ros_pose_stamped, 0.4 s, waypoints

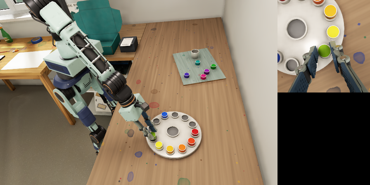R 620 -177 69, 38 6 -92, 17 -99 0, 28. Base. Camera 929 -554 745, -49 56 -67, 83 52 -17
pose: {position: {x: 0.6199, y: -0.1771, z: 0.0688}, orientation: {x: -0.977, y: -0.083, z: -0.194, w: 0.015}}
gripper: {position: 0.0283}
base: {forward: 0.0000, left: 0.0000, turn_left: 0.000}

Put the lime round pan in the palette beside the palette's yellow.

pose: {position: {x: 0.6190, y: -0.1776, z: 0.0639}, orientation: {x: -0.977, y: -0.083, z: -0.194, w: 0.015}}
gripper: {position: 0.0188}
